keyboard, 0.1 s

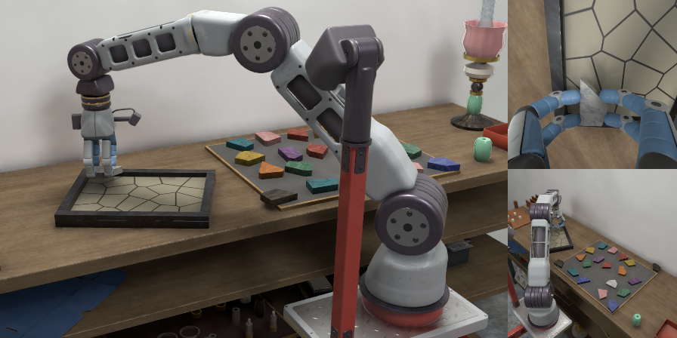R -324 575 1371, 1 100 -1, 8 -1 -100, 23, tips 18 -21 130, 18 17 131, -18 23 130, -18 -24 130. Camera 620, 0 38 93, 100 -1 0

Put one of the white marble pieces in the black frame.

> a1 f1 w1 x15
